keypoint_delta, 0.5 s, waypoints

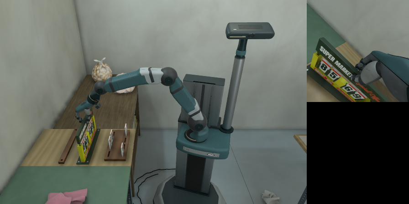R -399 771 1064, -2 100 0, -100 -2 -2, 9, tips 16 34 125, 22 59 126, 4 58 126. Base. Camera 1803, -1 52 85, 100 1 0

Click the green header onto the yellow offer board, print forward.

R501511500488501500506501500t500512496i499495498m500496498 B500500500
